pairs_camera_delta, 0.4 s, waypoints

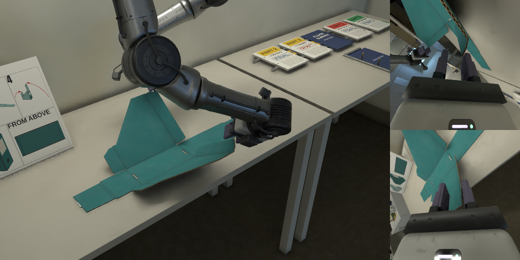R 105 10 1110, -49 23 84, 86 30 41, 29. L -128 -143 1338, 48 87 -10, 30 -6 95, 29. Base. Camera 781, 0 -83 -56

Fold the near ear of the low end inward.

R: position x=+20 y=-7 z=-33 rotation rx=+0.2 ry=-0.1 rz=+0.4 | L: position x=-19 y=-33 z=+6 rotation rx=-0.5 ry=+0.3 rz=-0.6 | base forward=+0 left=+0 turn_left=+0.0
